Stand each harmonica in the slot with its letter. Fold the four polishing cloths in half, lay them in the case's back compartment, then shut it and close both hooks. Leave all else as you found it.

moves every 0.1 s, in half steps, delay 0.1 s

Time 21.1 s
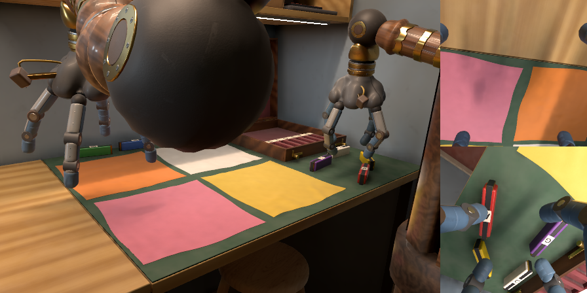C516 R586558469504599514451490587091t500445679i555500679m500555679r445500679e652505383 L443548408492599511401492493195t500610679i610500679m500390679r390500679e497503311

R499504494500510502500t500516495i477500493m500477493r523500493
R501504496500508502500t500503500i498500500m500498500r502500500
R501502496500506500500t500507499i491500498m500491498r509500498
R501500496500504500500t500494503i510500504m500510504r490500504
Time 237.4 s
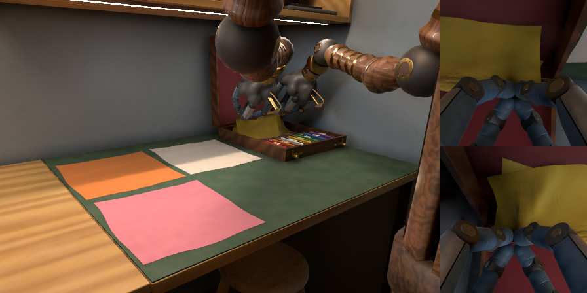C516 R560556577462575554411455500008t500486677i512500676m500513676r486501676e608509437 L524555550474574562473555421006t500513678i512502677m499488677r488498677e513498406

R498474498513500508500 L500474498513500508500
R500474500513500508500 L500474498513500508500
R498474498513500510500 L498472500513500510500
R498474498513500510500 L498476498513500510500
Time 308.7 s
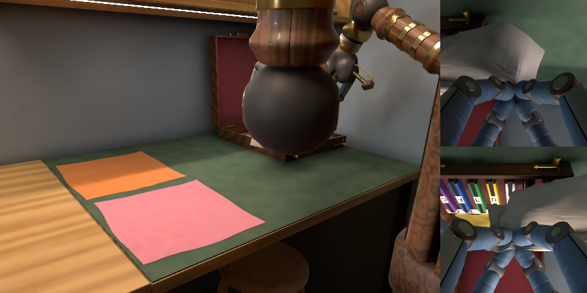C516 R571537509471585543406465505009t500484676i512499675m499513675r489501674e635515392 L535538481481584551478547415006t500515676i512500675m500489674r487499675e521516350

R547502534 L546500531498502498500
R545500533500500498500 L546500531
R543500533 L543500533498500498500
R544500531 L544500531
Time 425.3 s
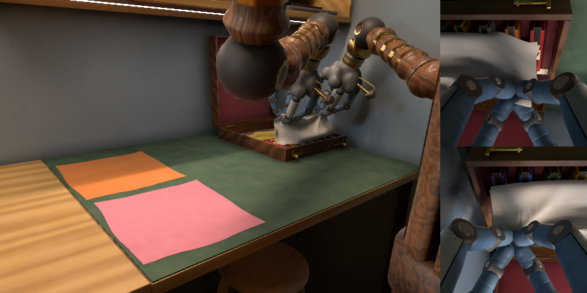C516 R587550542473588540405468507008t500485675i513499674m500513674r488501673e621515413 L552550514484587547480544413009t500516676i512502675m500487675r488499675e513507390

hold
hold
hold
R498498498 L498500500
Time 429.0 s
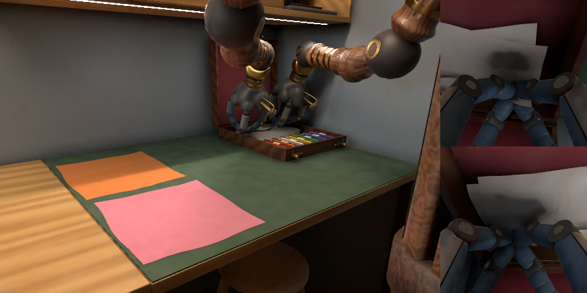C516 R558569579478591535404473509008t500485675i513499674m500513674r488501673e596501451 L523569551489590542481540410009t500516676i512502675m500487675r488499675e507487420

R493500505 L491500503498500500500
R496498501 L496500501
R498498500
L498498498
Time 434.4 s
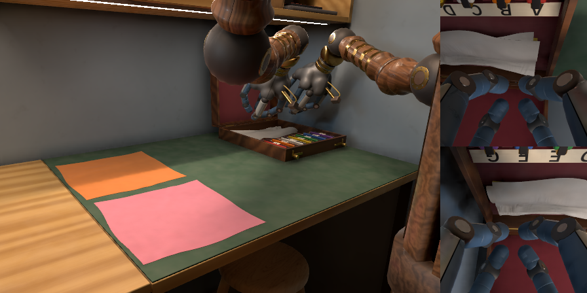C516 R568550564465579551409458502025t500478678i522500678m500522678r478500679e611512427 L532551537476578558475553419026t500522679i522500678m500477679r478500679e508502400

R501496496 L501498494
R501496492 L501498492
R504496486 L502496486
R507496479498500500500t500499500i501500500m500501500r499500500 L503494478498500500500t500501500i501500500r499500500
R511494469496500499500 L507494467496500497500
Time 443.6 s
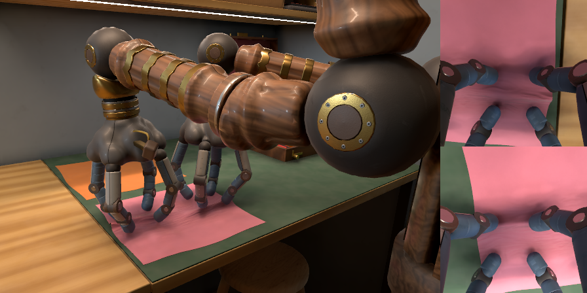C516 R497574421495599490402497520060t500460678i539500678m500540679r460502679e602514409 L466574398511599501480503402059t500540679i539500678m500461678r459498679e534513327

R510502487500500502500r502496500 L510502487
R510502489r501496500 L510502489502500498500
R510502489500500500500 L507502491r500503500
L505502491
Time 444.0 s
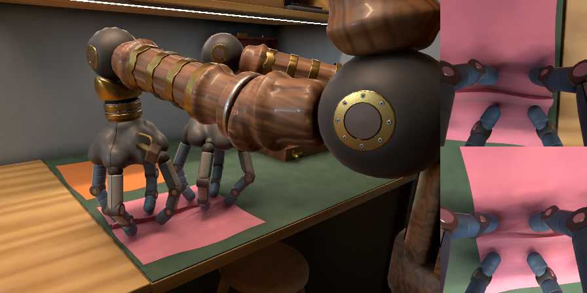C516 R498574419494599491402496520060t500460678i539500678m500540679r461500679e604514408 L467575396511599503480505402059t500540679i539500678m500461678r460501679e537512325

R505502495 L505502493
Lr500503501
hold
Lr500502501
hold
L503502496500498500500
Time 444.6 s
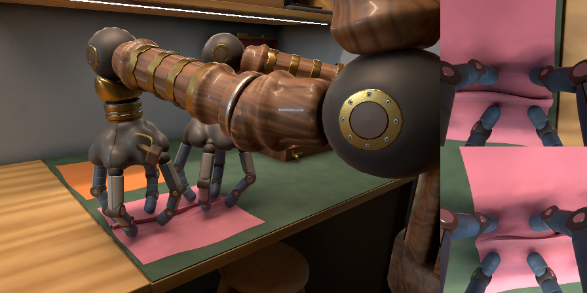C516 R498575419494599492402495520060t500460678i539500678m500540679r461500679e605514407 L468575396511599503480505402059t500540679i539500678m500461678r460501679e538512324

R503504496500500502500 L505504497
L505504497500498500500e495498491
R503506494 L507506497r499501501e492498487
R503510496t500502501i498500501m500498500r502499500 L504510499t500498500i498500500m500501500r502500500e492500489
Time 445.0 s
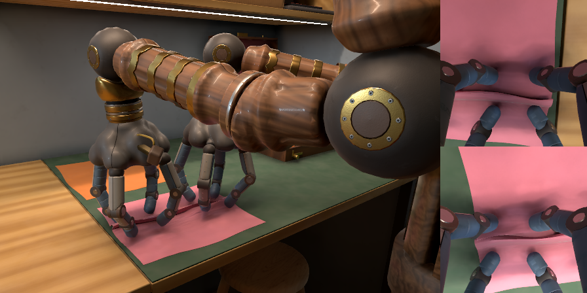C516 R498575419493599492402494520060t500460678i539500678m500540679r461499679e606514407 L467575396510599503481505402059t500540679i539500678m500461678r461501679e538512323

R502512498t500502499i497500499m500495498r504500499 L500512498t500497499i497500499m500503499r504499499
R504512501t500505498i492500497m500490496r509501497 L500512498t500494498i492500497m500508497r509499497
R504512503496500497500t500509497i487500495m500486495r515501496 L498512500497500495500t500492497i488500496m500513496r513500496
R504512503494500497500 L498512502
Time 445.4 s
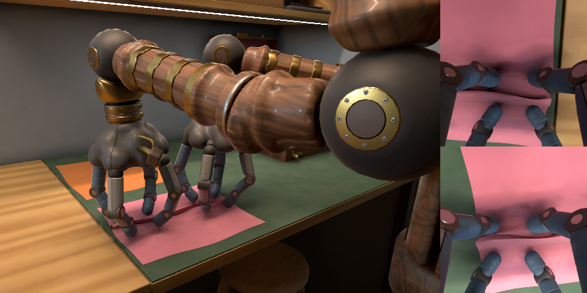C516 R499575419493600493402495520049t500464677i534500677m500533677r464500677e605514407 L467575395509600503482504402051t500536677i534500677m500466677r465500677e536512322

R501510504 L495510503498500498500t500494498m500507498
R499508508t500505499i496500499m500496499r504500499 L493508505t500494499i496500499r504500499
R498508510498500500500m500497499r503500499 L491506507500500498500m500502499
R500506510i498500500 L491506507t500496500m500502500r503500500
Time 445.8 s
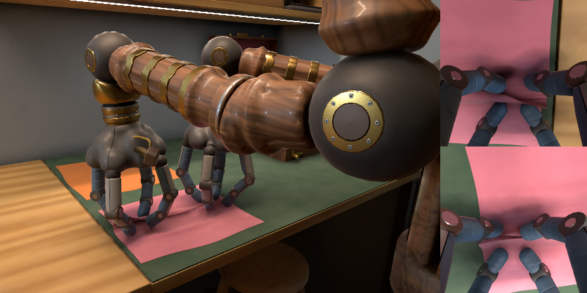C516 R499576420496599490402498520035t500470676i525500674m500524674r476500674e604514408 L466576395510599500482502402036t500530675i526500674m500475674r475500674e534512324

R500506510t500503500i498500500m500498500 L493506505500502500500t500497500i498500500m500503500
R501506508i498500500m500498500r502499500 L493506503t500497500i498500500r502500500
R501506508500500500500t500502500i498500500m500498500 L495504503i497500499m500503499r502500499
R503506509t500502500i498500500m500498500r502500500 L495504503500500500500t500498500r502500500
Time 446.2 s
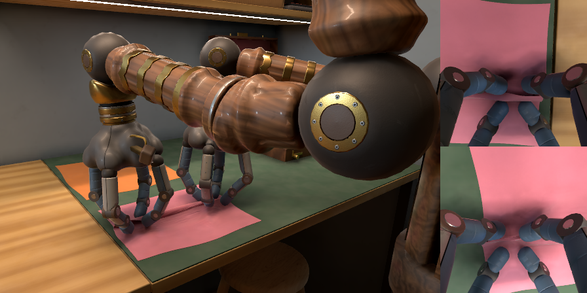C516 R499576421497599489402499520029t500473675i523500674m500522674r478500674e603514409 L464576396511599498482500402029t500526675i523500674m500477674r479500673e532513326

R503504509500500500500i498500500m500498500r502500500 L493504505i498500500
R503504509500500500500t500502501i497500500m500498500 L493504505500500500500t500499501i498500500m500502500
R501504508500500498500i497500499m500498500r501500500 L495504503t500499501r501500500
R500504510t500502501i497500499m500498500r501500500 L496504501500502500500t500499501i498500500
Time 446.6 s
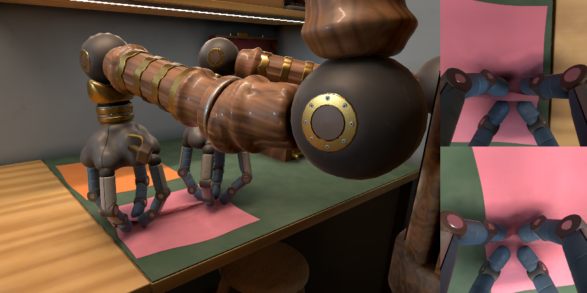C516 R499576422498599488402501520024t500476675i521500674m500519674r481500673e602514409 L463577396511599497482499402025t500524674i521500674m500479674r481500673e531513327

R502504510500500500500t500502500i497500499m500498499r502500500 L494504501t500498501i498500500m500502500r501500500
R503506509i496500499m500498499 L493504503500500502500r502500500
R503506507t500501500m500498500r503500500 L493504503t500499500i498500499m500502499
R503504507m500498500 Lt500499500i498500499m500503499r502500500
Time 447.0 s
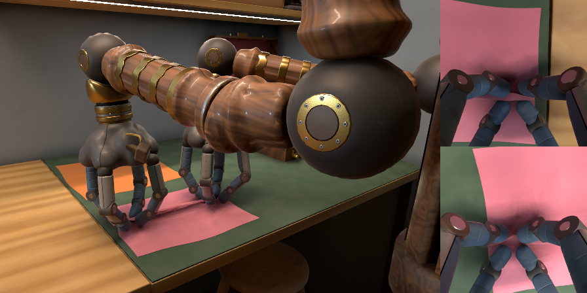C516 R499577423499599488402502520020t500478674i519500674m500517673r483500673e601513410 L462577396511599496482498402021t500521675i519500674m500481674r483500673e530514328

R503504507t500501500i497500499 L496504501
Rm500498500r501500500 L498504502i498500500
Rt500501501 Lt500500501
R502504502
Ri498500500r501500500 Lt500499501r501500500
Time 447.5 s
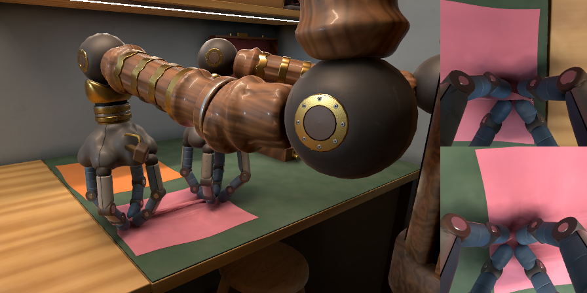C516 R500577424499599488402501520016t500480674i517500673m500515673r485500673e601513410 L462577396511599496482498402017t500520674i517500673m500484673r484500673e530514329

Rt500501501i498500500m500498500 Li499500500m500501500
Rt500502500i498500500r502500500
Lt500499500i498500499m500502500r501500500
Ri497500499m500498499r502500499
Rt500502499 Lr501500500
hold
Rt500502500r501500500
Lr501500500
hold
Rt500502500
Rr502500499 Li498500500
Rm500498499 Lt500498500
Ri497499499
Rt500502499 Lr502500499
Lm500502500
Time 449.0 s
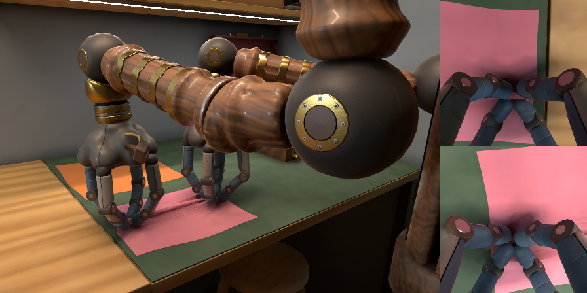C516 R500576424499599488402502520011t500482675i514500674m500512673r488500673e601513410 L462577396510599495482497402014t500519675i515500674m500485673r486500673e530514329

Li498500499
Lt500498500
R500504502t500502500 L500504502
R500502502 L500502502
Li498500499m500502499r502500499
R500500500t500502499 L500500502t500498499
R502500500
R502498500m500498499 L502498500t500498500r502500500
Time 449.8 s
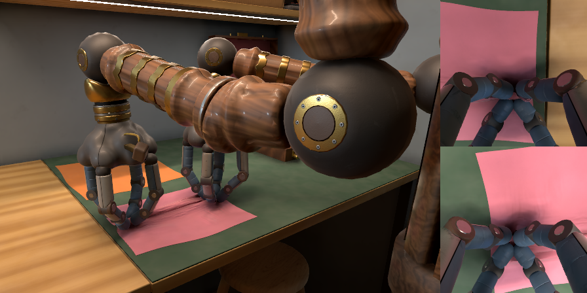C516 R499576424499599488402501520010t500483675i513500673m500512673r488500673e601514410 L461576397511599496482498402012t500518675i515501673m500486674r487500673e530514329

R502496500m500498500r502500500 L502496498
L502496498i498499499
Rt500501500 Lt500498499i497499499m500503499r503501499
Ri497500499m500497499
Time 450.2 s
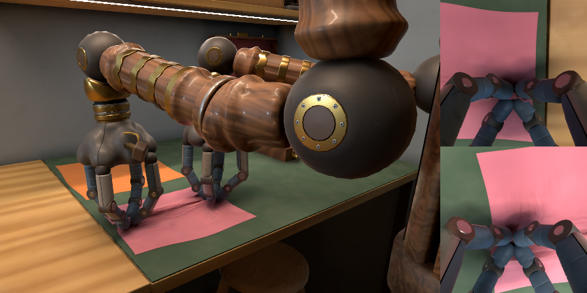C516 R499576425499599488402501520008t500484675i512499673m500512674r488499674e602514410 L461576397511599496482498402011t500517675i514501674m499486674r487499674e530514328

Rt500501500r503501499
Rt500502500
Li497499499
Ri497501499m500496498r503500498
Rt500502499r504500498
Ri496501499
Lm501504499
hold
Rt500502499 Lt500498499m501504498
Lr504501499
R502498498 Lt500497499i496499498
R502496498 L502496498
R502494498r504500498 L502494498
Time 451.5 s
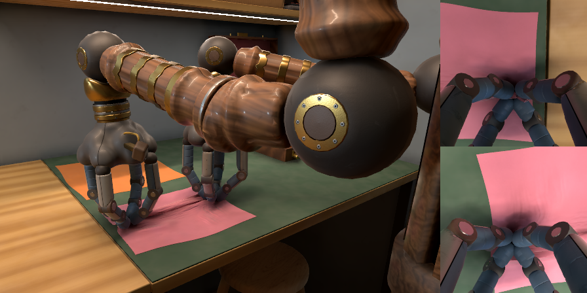C516 R499576424499599488402501520007t500485675i511499674m500512674r489500674e602514410 L461576397511599496482498402010t500516675i514501674m499487674r488499674e530514328

R502492500 L502492500
R502488500t500502499m500495498 L502488500t500497499m501504498
R502486500 L502484500
R504486499 L502484498i496499498
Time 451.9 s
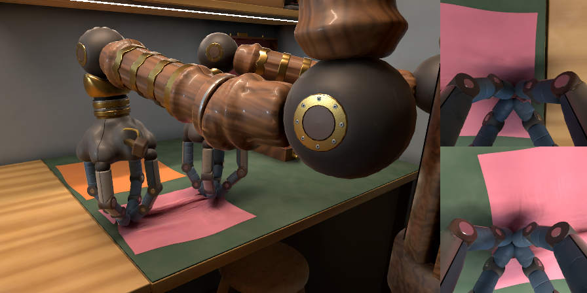C516 R499574425499599488402501520007t500485675i511499674m500511674r489500674e602514410 L461574397511599496482498402009t500516676i514501674m500487674r488499675e530514328

R504486499 L502486498r504501498
R502486498 L502486498m500505498
R500486500 L502486500i495499498
R502490500 L502490500r505501497
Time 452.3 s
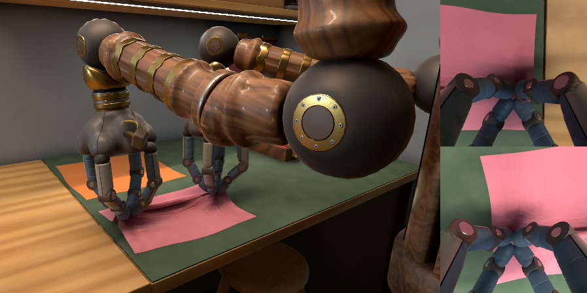C516 R499571424499599488402501520007t500485675i511499674m500511674r489500674e601513410 L461571397510599496482498402009t500516676i514501674m500487675r488499675e530514329

R502494500 L502494500t500496498
R502496498 L502496498
hold
L504498499
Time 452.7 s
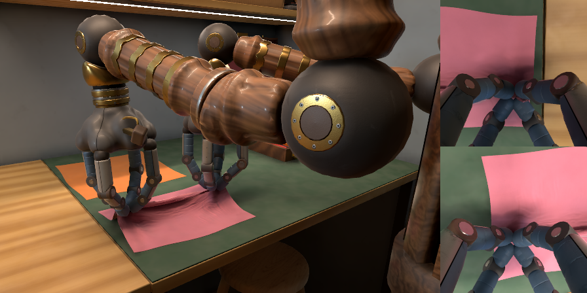C516 R499570424499599488402501520007t500485675i511499674m500511674r489500674e601513410 L461570397511599496482498402009t500515676i513501675m499487675r488499675e530514329

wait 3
L502498500
R504496501 L502496500
R502492500502500500500 L502492498502500500500
R502488498504500501500 L502488498504500501500
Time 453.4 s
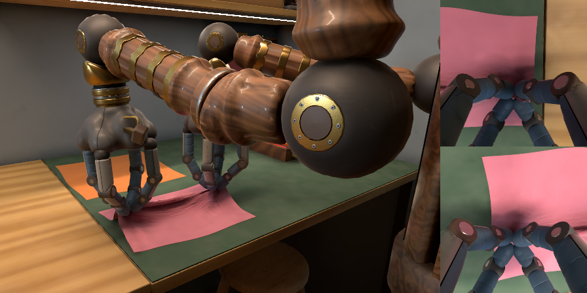C516 R500569425499599489402501520007t500485675i511499674m500511674r489500674e601513410 L461569397511599496481498402009t500515676i513501675m499487675r488499675e530514329

R502482498504498503500 L502484498504500501500
R502478498506498503500 L502478500506500503500
R500476498506500503500 L502472500506500503500
R500472498508500503500 L502470500506500503500
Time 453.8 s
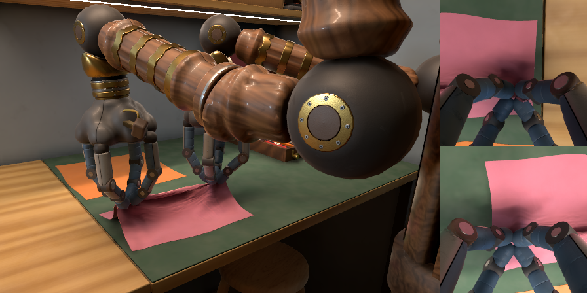C516 R499565424497600492402499519007t500485675i511499674m500511674r489500674e602514409 L461566397509600500482502402009t500515676i513501675m499487675r488499675e531513328

R502470500508500503500 L502470500508500503500
R502468500508498503500 L502468500510500503500
R502468500510498503500 L504468501510498503500
R502466500510498503500 L504468503509498505500
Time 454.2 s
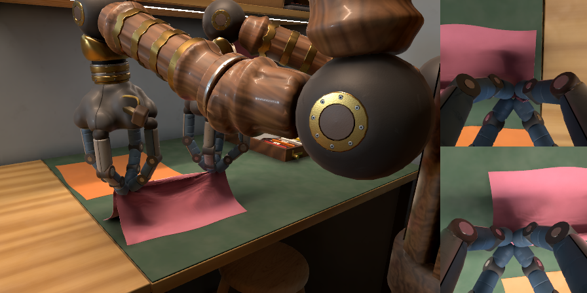C516 R499559425495600498402495518007t500485675i511499674m500511674r489500674e602514409 L461559397507600506482507402009t500515676i513501674m499487675r488499675e532513326

R503466505509500505500 L504466503509500505500
R505466507509500505500 L505466505509500505500
R507466507511498506500 L509466507511498506500
R509468509511498506500 L510466512511498506500
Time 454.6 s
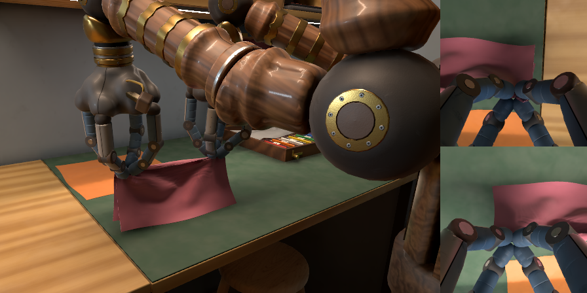C516 R499551426491599505402490517007t500485675i511499674m500511674r489500674e603514408 L462551399502599514482514403009t500515676i513501674m499487675r488499675e535512324

R514470514511498506500 L514468516511498506500
R517472521511498506500 L519472521511498506500e507496483
R522474528513500506500 L524474526511500506500e500494474
R527476533514500504500 L528476531511500506500e502494474
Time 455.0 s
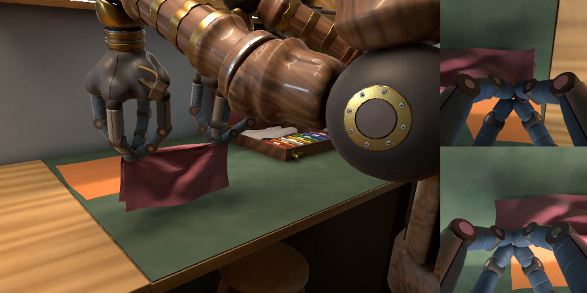C516 R502545431486598514402484514007t500485675i511499674m500511674r489500674e606515406 L465545403498598522483521404009t500515676i513501674m499487675r488499675e537511321

R531476535512498504500 L531476533514498504500
R533478537511498506500 L535478536514498504500
R533482537511500506500 L537482538511500506500
R536486540512500504500 L537484538509500505500
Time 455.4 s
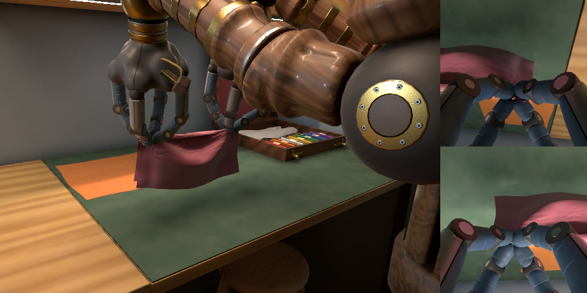C516 R508540439482596522403479512007t500485675i511499674m500511674r489500674e613515404 L471540411494595531483529406009t500515676i513501674m499487675r488499675e539510316

R538490542510500503500 L538488540510500503500
R540492545508500503500 L542492545510500503500
R543494547508500503500 L544494545508500503500
R545496547508500503500 L545494547508500503500
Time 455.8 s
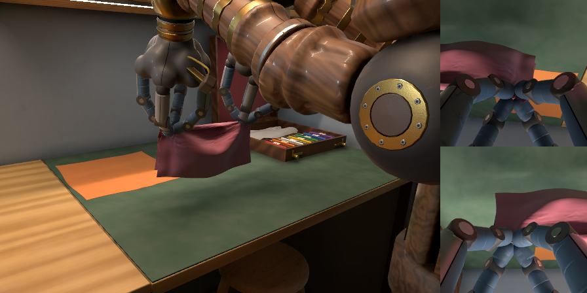C516 R516538449479594528404475510007t500485675i511499674m500511674r489500674e620516401 L479538421491593536482534408009t500515676i513501674m499487675r488499675e539509314

R546496545508500503500 L545496547508500503500
R546498545508500503500 L546498545508500503500
R543498547508500503500 L546498545508500503500
R543498547508502503500 L546496545508500503500
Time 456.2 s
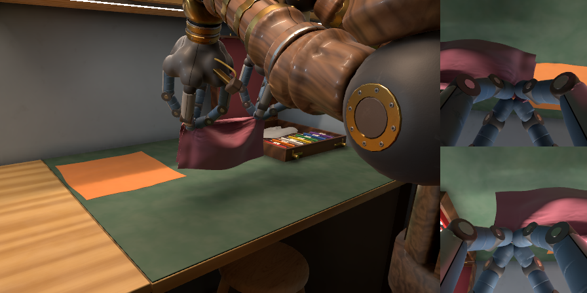C516 R526537460477592533404473508007t500485675i511499674m500511674r489500674e627516397 L489537432488590541481538410009t500515676i513501674m499487675r488499675e538509314

R545498547506502503500 L546496545506500501500
R542496545506500503500 L542498545506500501500
R538498540506500501500 L536498540506500503500
R531498533506500501500 L532498531506500503500
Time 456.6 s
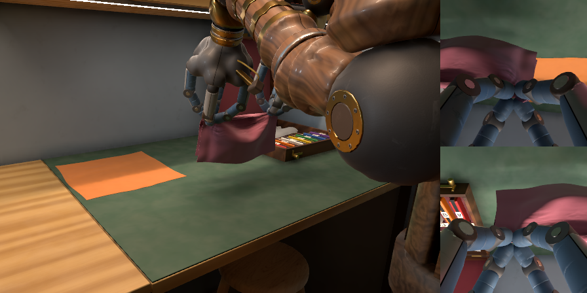C516 R535537471475590536405470507007t500485675i511499674m500511674r489500674e633515394 L499537443487589545481542411009t500515676i513501674m499487675r488499675e536511317

R523498524506500503500 L525496522
R518498515 L518496515504500501500
R511498508 L511498510
R505498505 L505500505
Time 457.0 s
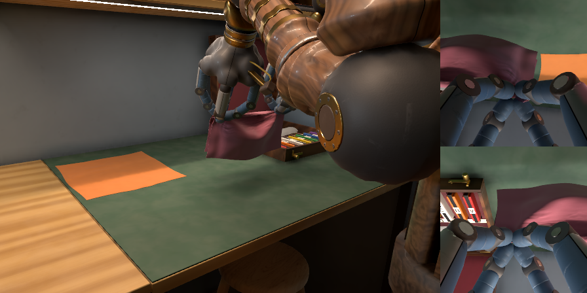C516 R540537476474588539405469506007t500485675i511499674m500511674r489500674e636515392 L503536448485587547480544412009t500515676i513501674m499487675r488499675e534511319

L502500500
hold
hold
hold
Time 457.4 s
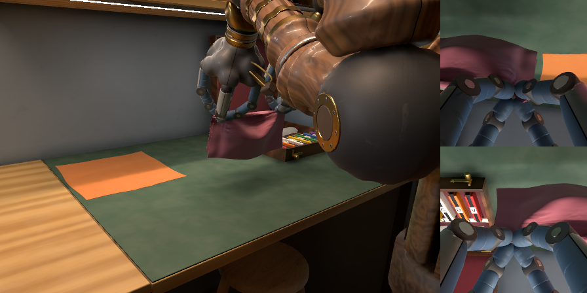C516 R540537477474588539405469507007t500485675i511499674m500511674r489500674e636515392 L504537448485587547480544412009t500515676i513501674m499487675r488499675e534511320

hold
hold
R498500498 L501500496
hold
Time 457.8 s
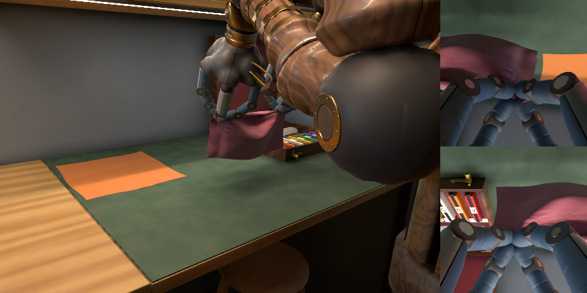C516 R540537477474588539405469507007t500485675i511499674m500511674r489500674e636515392 L504537448485587547480544412009t500515676i513501674m499487675r488499675e534511320

R501498496
hold
hold
hold
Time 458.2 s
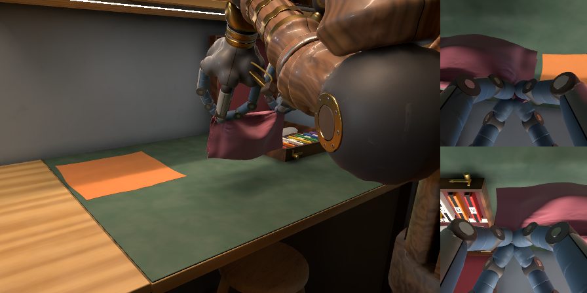C516 R540537476474588539405469507007t500485675i511499674m500511674r489500674e636515392 L504537448485587547480544412009t500515676i513501674m499487675r488499675e534511319

hold
hold
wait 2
R502498500 L502498500
R506498503 L504498503
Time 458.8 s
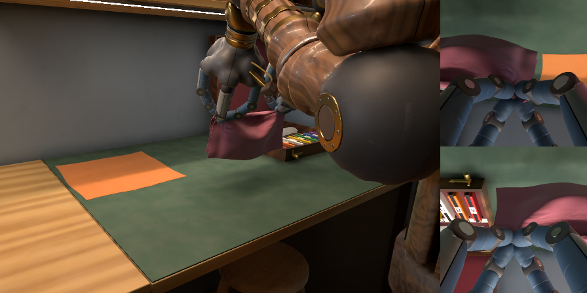C516 R540537476474588539405469507007t500485675i511499674m500511674r489500674e636515392 L504537448485587547480544412009t500515676i513501674m499487675r488499675e534511319

R509498507 L509500505
R515500510502500500500 L517500511
R524500518 L523498520
R533498525 L530496527502500500500
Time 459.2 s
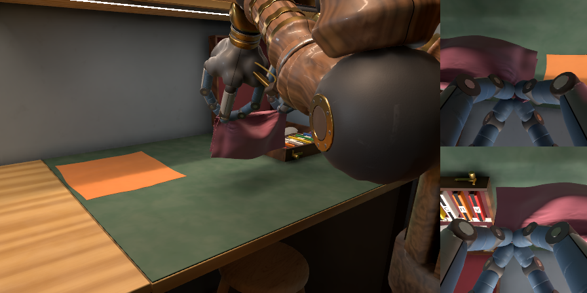C516 R542537479474588540405469506007t500485675i511499674m500511674r489500674e636515391 L506537450485587547480544412009t500515676i513501674m499487675r488499675e534512321

R540498532 L538498532
R543500535502500502500 L543500535502502502500
R545498539 L545498537
R547498540 L548498540502500500500
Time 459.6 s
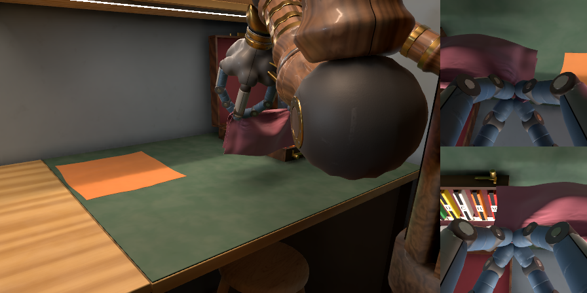C516 R551537487473588540406468506007t500485675i511499674m500511674r489500674e638514390 L515537458485586548479545413009t500515676i513501674m499487675r488499675e531513327

R547498540504500501500 L547498540
R547498540 L547498540502500500500
R547496540 L547498540
R547498540502502502500 L547498538502502500500
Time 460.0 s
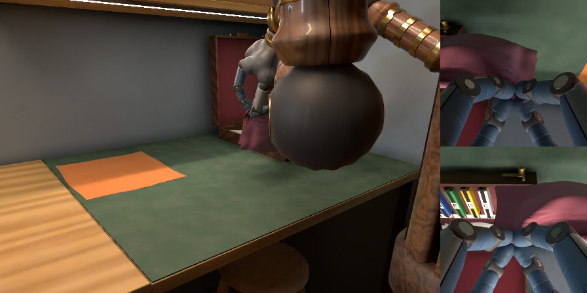C516 R562536496472587541406467505007t500485675i511499674m500511674r489500674e638514389 L525536468484586549479545413009t500515676i513501674m499487675r488499675e527515336

R547498540 L547496538504502501500
R547498538502500500500 L547496540
R545498537 L545498539502500500500
R545500539504500501500 L547498540502500500500
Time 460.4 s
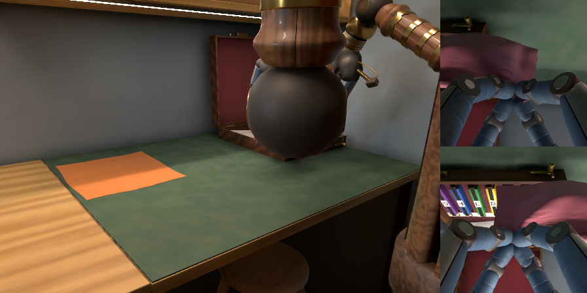C516 R572536505471586542406466505007t500485675i511499674m500511674r489500674e637514390 L536536477483585550479546414009t500515676i513501674m499487675r488499675e522516347

R545498539 L545498537
R543498537 L543498537502502500500
R541498537502502500500 L543498537
R541498539504502501500 L541498539502500500500
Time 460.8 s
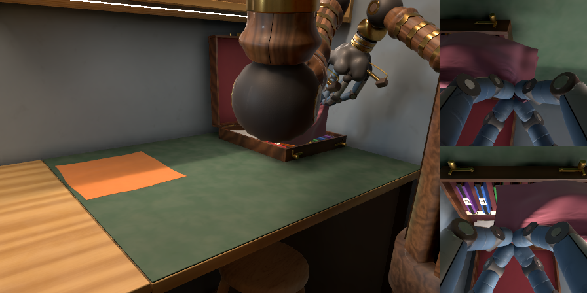C516 R582536515471585543406465505007t500485675i511499674m500511674r489500674e635515393 L546536486482584551478547415009t500515676i513501674m499487675r488499675e519515360

R536498540504500503500 L534498540504500501500
R530498541504500503500 L530500539504502501500
R522500540506500503500 L522500538506502503500
R514500539506500503500 L514500539506500503500e489488543
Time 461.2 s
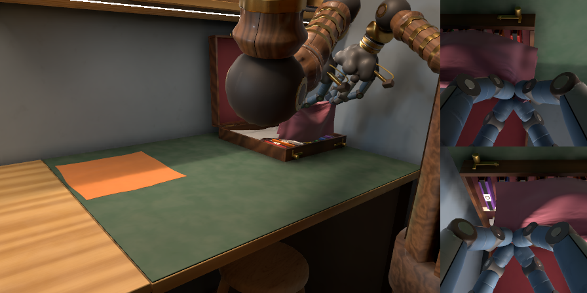C516 R589537524469584545407463504007t500485675i511499674m500511674r489500674e632515397 L553536496481583553477549416009t500515676i513501674m499487675r488499675e517513373

R508502538506502503500 L506502539506500503500
R502502539508502503500 L500502538508500503500
R496504536507500505500 L499504534508502503500
R493504533507500505500 L493506533505502505500
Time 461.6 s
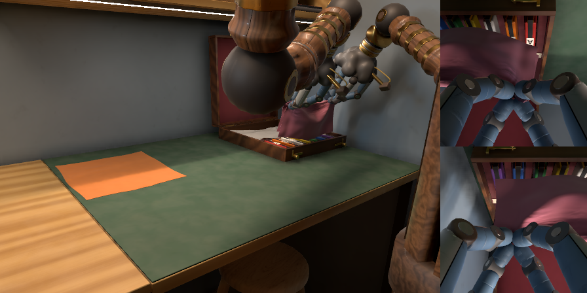C516 R591538534467581549408460503007t500485675i511499674m500511674r489500674e629516402 L555537505478580557476552418009t500515676i513501674m499487675r488499675e515510381

R487506530506500503500 L487508530506500503500
R484508526506500503500 L484508528506500503500
R488504514 L488504514
hold
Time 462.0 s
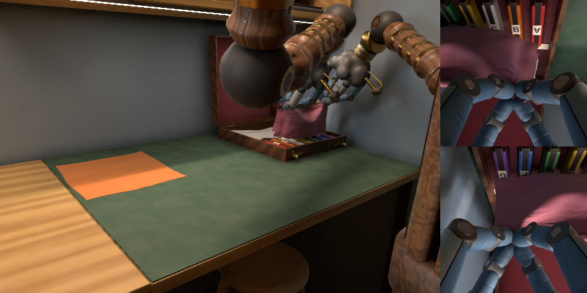C516 R588540541464578552409458501007t500485675i511499674m500511674r489500674e626516405 L552539513476577559474554420009t500515676i513501674m499487675r488499675e515509385

hold
R501496496
hold
hold
